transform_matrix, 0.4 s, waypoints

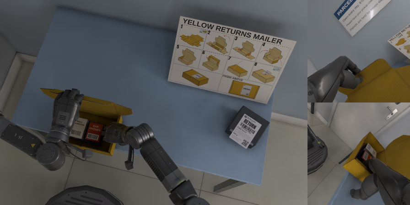R 430 -136 799, 12 -3 -99, -2 100 -4, 61, tips 15 8 124, 21 85 125, 4 85 125, -12 87 122, -27 88 109. L 490 -11 1042, 72 4 -70, -70 0 -72, 0, tips 14 -40 124, 20 -52 126, 4 -53 125, -13 -53 123, -28 -57 110. Base. Camera 189 -330 2082, 31 7 -95, 24 -97 1
right matrix: -0.992 -0.020 0.121 0.430 -0.024 0.999 -0.034 -0.136 -0.120 -0.037 -0.992 0.799; gripper: 0.061; thumb: 0.015 0.008 0.124; index: 0.021 0.085 0.125; middle: 0.004 0.085 0.125; ring: -0.012 0.087 0.122; little: -0.027 0.088 0.109
left matrix: 0.031 -0.696 0.717 0.490 -0.999 -0.003 0.041 -0.011 -0.027 -0.718 -0.696 1.042; gripper: 0.000; thumb: 0.014 -0.040 0.124; index: 0.020 -0.052 0.126; middle: 0.004 -0.053 0.125; ring: -0.013 -0.053 0.123; little: -0.028 -0.057 0.110
base: 0.000 0.000 0.000

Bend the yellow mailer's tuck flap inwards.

right matrix: -0.993 -0.018 0.116 0.429 -0.026 0.997 -0.070 -0.138 -0.114 -0.073 -0.991 0.788; gripper: 0.065; index: 0.021 0.093 0.125; little: -0.028 0.088 0.109
left matrix: 0.048 -0.441 0.896 0.476 -0.999 -0.002 0.052 -0.012 -0.021 -0.898 -0.440 1.028; thumb: 0.019 -0.072 0.108; index: 0.019 -0.032 0.117; middle: 0.005 -0.047 0.121; ring: -0.011 -0.045 0.118; little: -0.026 -0.052 0.108
